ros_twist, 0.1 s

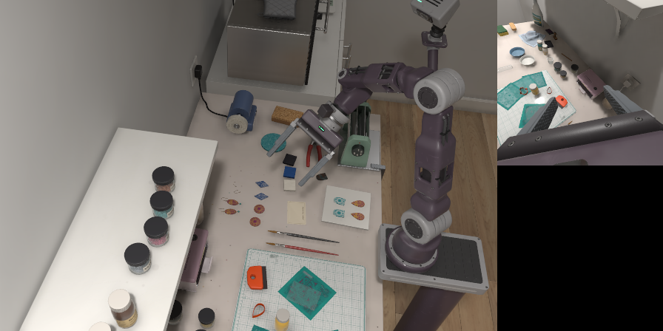R 445 -98 378, 56 47 -68, 82 -46 35, 96. Camera 428 708 1304, 9 -65 -76, -99 -16 2

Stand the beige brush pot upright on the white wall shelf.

twist: {linear: {x: 0.136, y: -0.060, z: -0.173}, angular: {x: 0.24, y: 0.00, z: -0.46}}
gripper: {position: 0.096}
